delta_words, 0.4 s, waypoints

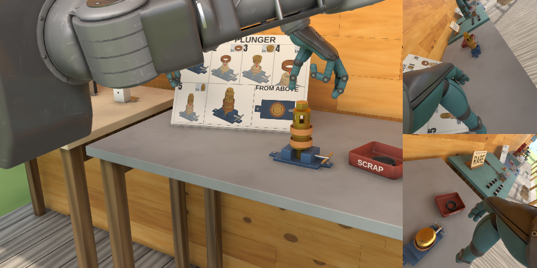R 240 272 1016, -12 99 6, 94 13 -32, 81, tips 15 -1 125, 24 95 125, 6 95 126, -10 40 66. L -146 314 1306, 1 100 0, -96 1 29, 96, tips 15 12 123, 21 -106 124, 4 -106 125, -13 -107 122. Base. Camera 483, -1 34 94, 100 4 0

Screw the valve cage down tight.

R right 8 down 5 near 82 tipnear 1 ccw 14 tipright 7 open 1t500500500i500500500m500500500r500500500 L right 0 B500500500
